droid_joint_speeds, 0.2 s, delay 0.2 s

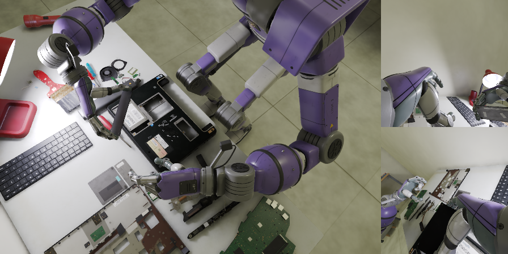R joints 82 34 -36 95 95 -78 32, 518 -29 135, -66 62 -43, 75 54 -37, 96, tips 16 -22 118, 21 115 119, 5 113 121, -13 113 118. L joints 41 36 0 117 87 -34 1, 565 143 162, 26 -83 -48, -88 -1 -47, 45, tips 15 -6 120, 15 -88 121, 6 -44 74, -10 -40 66. Torso joints 102. Base. Camera 655 340 788, -35 -30 -89, -76 65 8

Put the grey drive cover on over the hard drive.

[0.08, -0.04, -0.07, -0.04, -0.04, -0.15, -0.64, 0.00, 0.000, 0.000, 0.000, 0.000, 0.000, 0.000, 0.000, 0.000, 0.000, 0.000, 0.000, 0.000, -0.06, 0.03, 0.03, 0.18, -0.74, -0.01, 0.38, 0.53, 0.000, 0.000, 0.000, 0.000, 0.000, 0.000, 0.000, 0.000, 0.000, 0.000, 0.000, 0.000, 0.000, 0.000, 0.000, 0.00]
